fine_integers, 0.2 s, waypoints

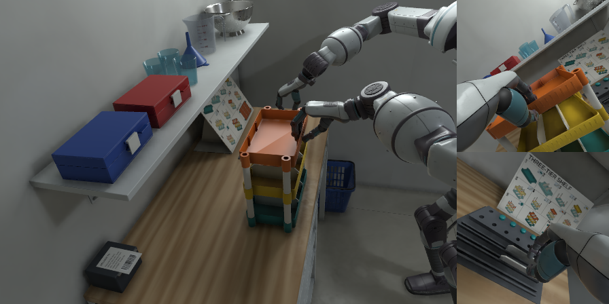R 628 -490 101, 0 -1 -100, 94 -35 0, 13, tips 21 41 153, 33 75 154, 9 75 154. L 669 15 281, 46 -15 -88, -82 31 -48, 3, tips 22 -46 153, 34 -70 154, 10 -69 156. Base. Camera 870 963 883, 4 -83 -55, -99 3 -12
62829,-48964,10069,25754,17956,-103,1330,2140,4114,15302,3334,7475,15440,886,7493,15415,66861,1473,28091,-15915,22842,-5672,269,2172,-4635,15319,3402,-6972,15398,973,-6916,15589,0,0,0

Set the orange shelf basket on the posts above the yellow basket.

62819,-48964,10096,25754,17957,-101,1354,2127,4065,15254,3335,7442,15480,886,7512,15424,66866,1472,28293,-15903,22823,-5701,289,2172,-4635,15219,3385,-7047,15461,973,-7016,15489,19,5,-1
